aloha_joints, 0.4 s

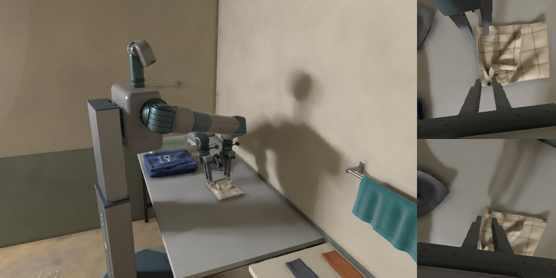R joints 77 -1 -116 64 -91 70 -106, 613 26 44, -6 -14 -99, -9 -99 14, 26. L joints 53 27 -89 111 47 -78 79, 485 39 42, 12 -15 -98, -12 -98 14, 27. Torso joints 835. Base. Camera -331 -1260 900, 49 79 -36, 85 -52 2
[0.933, 0.480, -1.553, 1.937, 0.827, -1.354, 1.372, 0.21, 1.351, -0.018, -2.021, 1.122, -1.585, 1.227, -1.857, 0.21, 0.835, 0.000, 0.000, 0.000]

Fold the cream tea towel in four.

[0.988, 0.449, -1.569, 1.965, 0.857, -1.456, 1.426, 0.23, 1.383, 0.039, -1.989, 1.214, -1.581, 1.190, -1.841, 0.24, 0.834, 0.000, 0.000, 0.000]
